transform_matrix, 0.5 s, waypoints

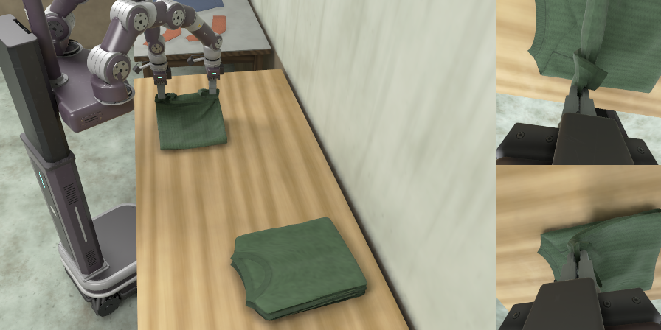R 525 -108 932, -1 0 -100, -49 -87 0, 8. L 338 -8 932, -1 0 -100, -50 -87 1, 6. Base. Camera -454 -1396 1955, 51 54 -67, 75 -66 4
right matrix: 0.871 -0.491 -0.011 0.525 -0.491 -0.871 0.001 -0.108 -0.009 0.005 -1.000 0.932; gripper: 0.008
left matrix: 0.866 -0.499 -0.010 0.338 -0.499 -0.867 0.000 -0.008 -0.008 0.005 -1.000 0.932; gripper: 0.006
base: 0.000 0.000 0.000

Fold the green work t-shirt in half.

right matrix: 0.871 -0.491 -0.004 0.541 -0.491 -0.871 0.004 -0.080 -0.006 -0.001 -1.000 0.870; gripper: 0.005
left matrix: 0.867 -0.499 -0.005 0.353 -0.499 -0.867 0.001 0.020 -0.005 0.002 -1.000 0.871; gripper: 0.005
